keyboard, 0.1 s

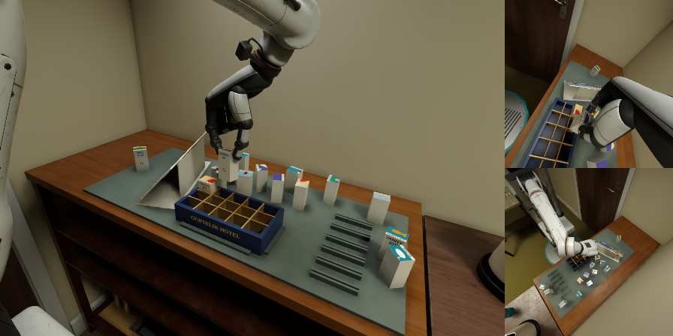R -44 257 583, 2 99 -15, -78 11 62, 18, tips 22 39 176, 22 94 178, 9 64 89, -14 60 80, -31 59 72. Base. Camera 436, 2 46 89, 100 -5 0

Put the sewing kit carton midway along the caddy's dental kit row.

> d6 f8 s3 q3 x15
